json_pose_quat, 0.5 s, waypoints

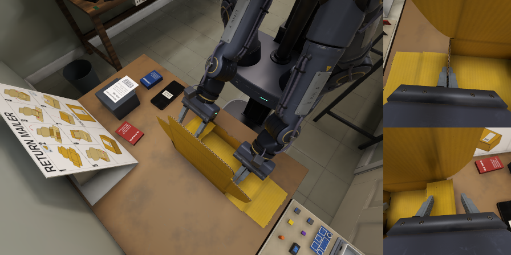R 514 -49 84, 62 -3 -79, -4 -100 0, 67. L 524 174 24, 62 -2 -78, -3 -100 0, 2. Base. Camera 713 165 643, -33 -33 -88, -68 74 -2
{"right": {"position": [0.514, -0.049, 0.084], "rotation": [0.008, 0.945, -0.017, 0.327], "gripper": 0.067}, "left": {"position": [0.524, 0.174, 0.024], "rotation": [0.005, 0.944, -0.016, 0.329], "gripper": 0.002}, "base": [0.000, 0.000, 0.000]}

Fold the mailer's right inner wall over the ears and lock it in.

{"right": {"position": [0.514, -0.053, 0.032], "rotation": [0.008, 0.946, -0.019, 0.324], "gripper": 0.068}, "left": {"position": [0.524, 0.174, 0.022], "rotation": [0.005, 0.946, -0.018, 0.323], "gripper": 0.000}, "base": [0.000, 0.000, -0.001]}
